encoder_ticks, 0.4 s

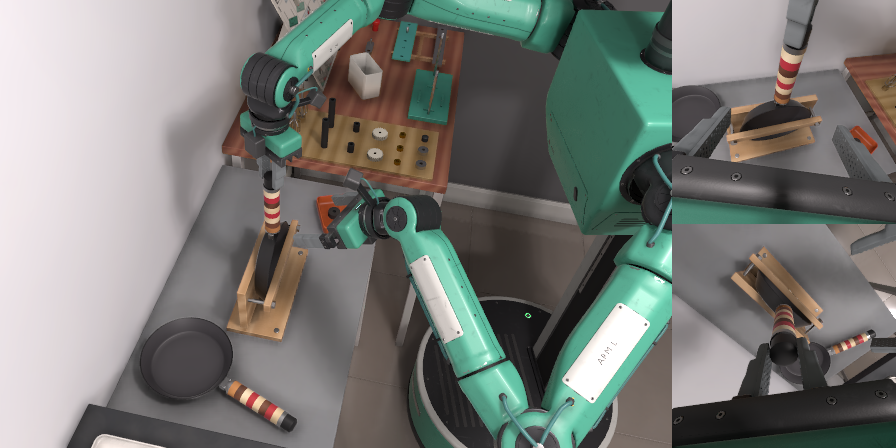R joints 100 8 -98 65 -78 88 -164, 690 16 354, 0 0 -100, -66 75 0, 27. L joints 49 41 -54 123 -142 63 -146, 601 82 312, 66 -49 -57, -60 -80 1, 110. Torso joints 668. Base. Camera 660 837 1145, -8 -66 -74, -100 5 6
3185,2136,931,2790,1155,3045,178,27,2602,2515,1436,3450,436,2761,382,110,668,0,0,2048

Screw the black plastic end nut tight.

3192,2132,919,2786,1165,3040,493,0,2602,2515,1436,3450,436,2761,381,110,668,0,0,2048
